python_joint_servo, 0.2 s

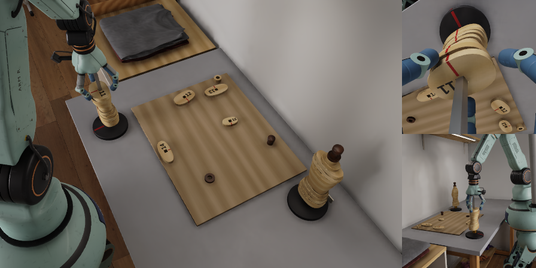R joints -40 18 122 -8 36 29, 308 257 185, 2 -1 -100, 95 31 2, 72, tips 0 -45 147, 38 22 147, -38 22 147. Torso joints 311. Base. Camera 3 -503 961, 43 43 -80, 73 -68 2
arm.servo_j([-0.705, 0.309, 2.134, -0.143, 0.626, 0.500])
arm.gripper.move(0.072)
arm.move_thumb(0.000, -0.045, 0.147)
arm.move_index(0.038, 0.022, 0.147)
arm.move_middle(-0.038, 0.022, 0.147)
torso.move(0.311)
base.move(0.000, 0.000, 0.000)

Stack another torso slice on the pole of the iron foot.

arm.servo_j([-0.706, 0.291, 2.129, -0.139, 0.648, 0.496])
arm.gripper.move(0.073)
arm.move_middle(-0.039, 0.022, 0.147)
